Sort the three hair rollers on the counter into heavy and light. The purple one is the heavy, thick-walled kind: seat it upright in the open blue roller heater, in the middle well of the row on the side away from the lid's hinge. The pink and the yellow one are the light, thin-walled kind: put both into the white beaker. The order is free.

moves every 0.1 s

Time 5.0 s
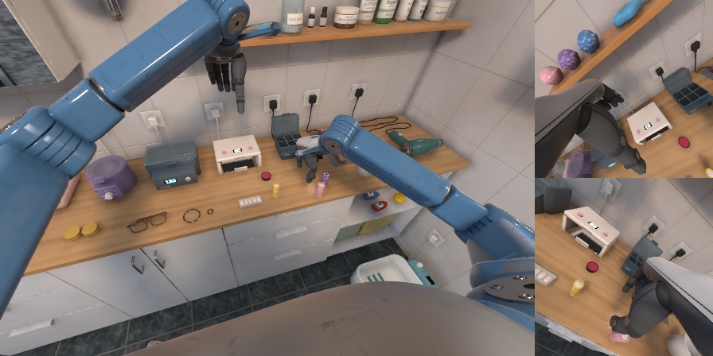C545 R539644400500600500472500596040t522524676i521610678m509562605r486557594l470556585e639614314 L475579422500600500528500404137t522515675i530351677m506351678r482350673l460353646e401559325

R531499487t500505500i500495500
R533499487i500496500l500500499
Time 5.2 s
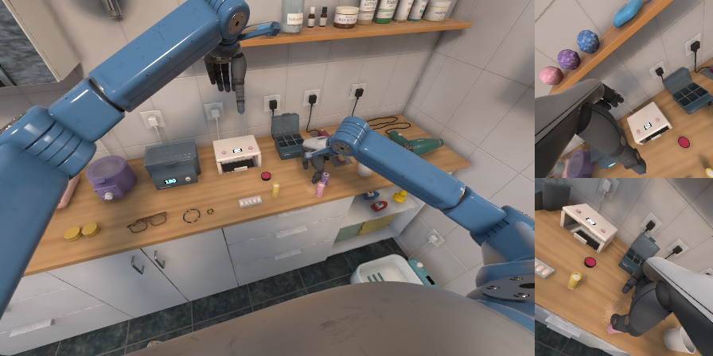C545 R545644398500600501472500596035t522527676i521607678m509562605r486557594l470556585e645611309 L475579422500600500528500404137t522515675i530351677m506351678r482350673l460353646e401559325

R530500488499501501500t501515498i502484498m500500497r500500497l500500497
R522499490t500501500i500498500m500500501r499500500l500499500
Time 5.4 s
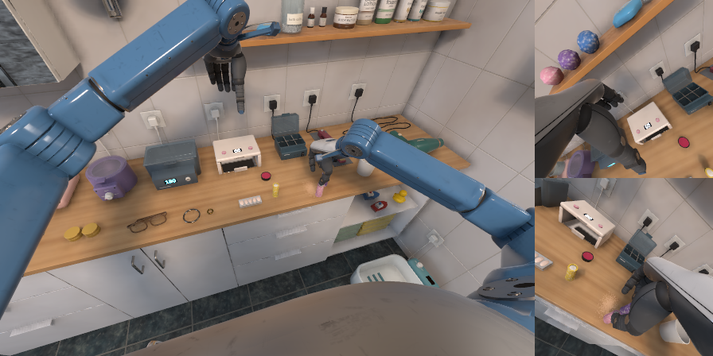C545 R551644396500600500472499596028t522532676i522601678m509562604r486557593l470556584e651606304 L475579422500600500528500404137t522515675i530351677m506351678r482350673l460353646e401559326

R515499493m500500501r500500501l500500501
R507499496
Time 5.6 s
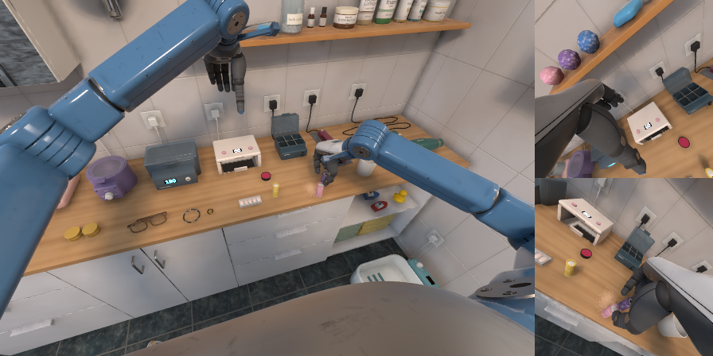C545 R554644395499600500472500596028t522532676i522601678m509562605r486557593l470555584e654603302 L475579422500600500528500404137t522515675i530351677m506351678r482350673l460353646e401559326

hold
hold
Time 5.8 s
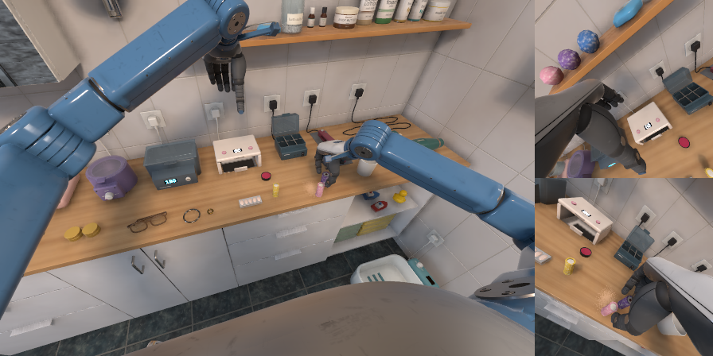C545 R555644394499600500472500596031t522530676i522603678m509562605r486557594l470556585e655602301 L475579422500600500528500404137t522515675i530351677m506351678r482350673l460353646e401559325

R502506499t500501500i500498500
R503514498t500505500i500495500
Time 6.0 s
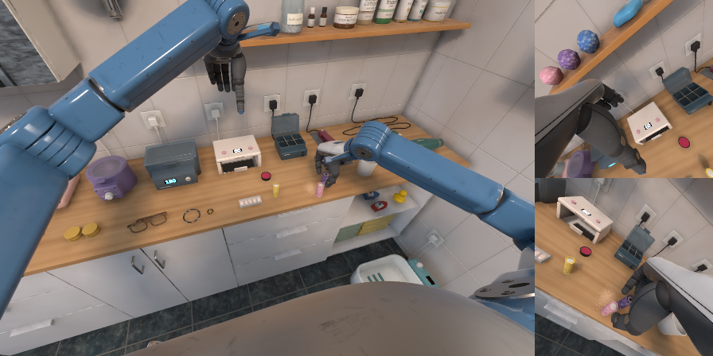C545 R556646394500600500472500596030t522530676i522602678m509562605r486557594l470556585e655602301 L475579422500600500528500404137t522515675i530351677m506351678r482350673l460353646e401559325

R503521498501500499500
R501523498t500499500i500499500
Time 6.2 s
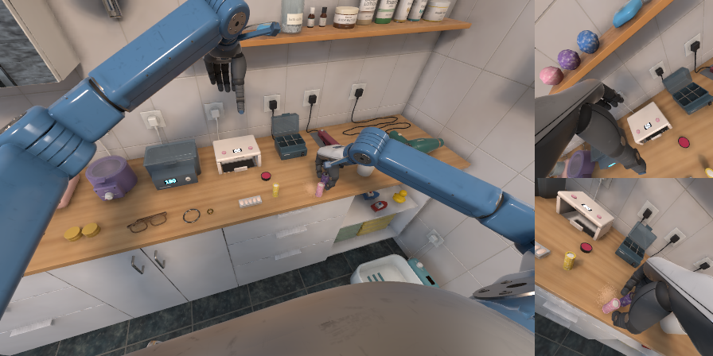C545 R556651394500600500472500596025t522534676i522599678m509562605r486557594l470556585e655603300 L475579422500600500528500404137t522515675i530351677m506351678r482350673l460353646e401559326

R500520498t500507499i500491498m500500499r500500498l501500499
R499514498t499500500i499498500m500501500r499500500l501500500
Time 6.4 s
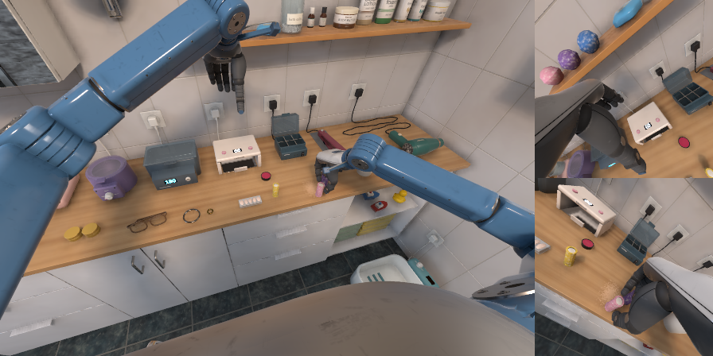C545 R556655394500600500472500596021t522536676i522595677m509561605r486557593l470556584e655605298 L475579422500600500528500404137t522515675i530351677m506351678r482350673l460353646e401559325

R499506499t500502500i500497500
Rt501512498i501488498m500500497r500500497l500500498
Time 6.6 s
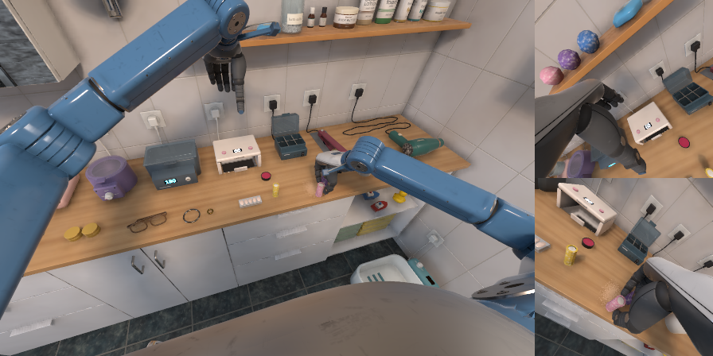C545 R556656394500600500472500596022t521536676i522596678m509562605r485557594l470556585e654605298 L475579422500600500528500404137t522515675i530351677m506351678r482350673l460353646e401559325

Rt500500501i500501500m500500501r500500501l500500501
Rr500500501l500500501
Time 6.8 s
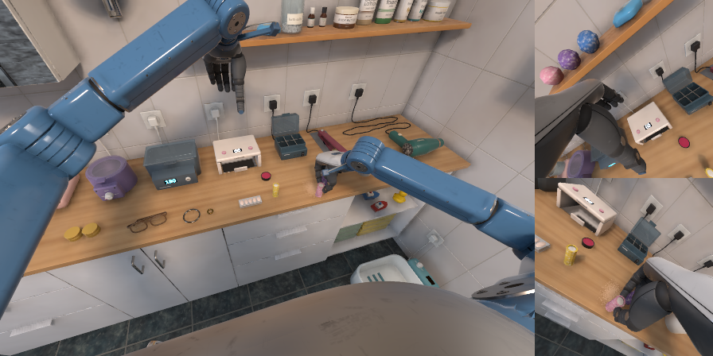C545 R556656394500600500472500596015t522540676i522592677m509562604r486557593l470555584e654605298 L475579422500600500528500404137t522515675i530351677m506351678r482350673l460353646e401559325

Rt499493501
Rt500497500
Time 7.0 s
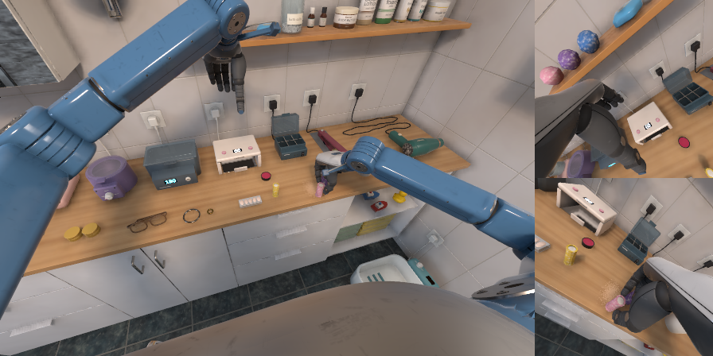C545 R556656394500600500472500596022t521536677i522597678m509562606r486557594l469556585e654605298 L475579422500600500528500404137t522515675i530351677m506351678r482350673l460353646e401559325

Rt500504500i499498500
R498499498t500508500i499494500
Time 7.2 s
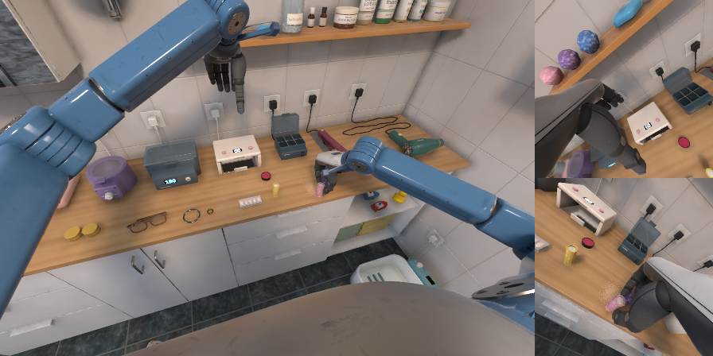C545 R556656394500600500472500596020t521538677i521596678m509562606r486557594l469556585e654605298 L475579422500600500528500404137t522515675i530351677m506351678r482350673l460353646e401559325

R497499498t500511500i500491500
Rt500510500i501489500
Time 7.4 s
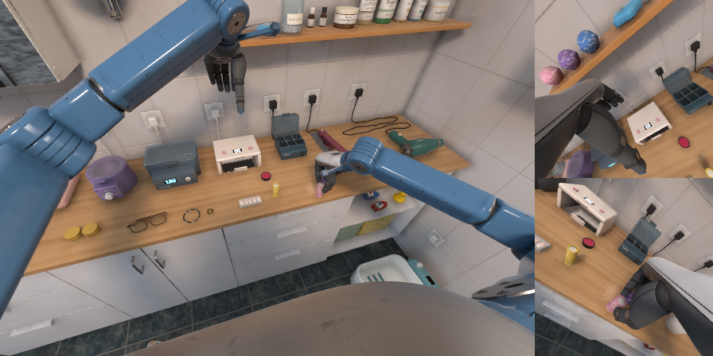C545 R556656394500600500472500596010t521544677i522590678m509562606r486557594l469556585e654606298 L475579422500600500528500404137t522515675i530351677m506351678r482350673l460353646e401559325

Rt500503500i500495500
Rt500501499i500498499m500500499l501500499
